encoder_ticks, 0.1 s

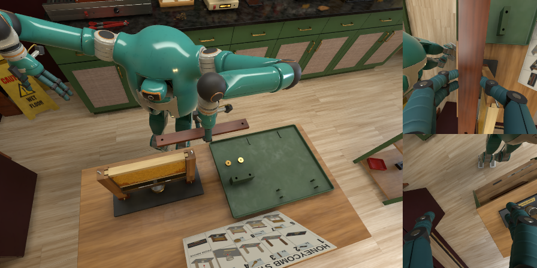R joints 110 90 -60 111 122 -112 -37, 343 -306 1207, 0 0 -100, 0 100 0, 126, tips 0 -75 146, 12 74 147, -12 74 147. L joints 115 85 -75 112 -57 102 82, 361 259 1162, -7 -4 -100, 90 44 -8, 33, tips 0 25 145, 12 -26 147, -12 -26 146. Torso joints 476. Base. Camera 732 289 1742, -53 -5 -85, -18 98 6
3294,3076,1367,3307,3436,768,1632,126,0,-75,146,12,74,147,-12,74,147,3356,3015,1200,3318,1399,3209,2980,33,0,25,145,12,-26,147,-12,-26,146,476,0,0,2048

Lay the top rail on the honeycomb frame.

3294,3078,1368,3307,3436,769,1632,126,0,-75,146,12,74,147,-12,74,147,3386,2894,1208,3211,1396,3230,3012,18,0,-7,129,12,1,136,-12,0,137,476,0,0,2048
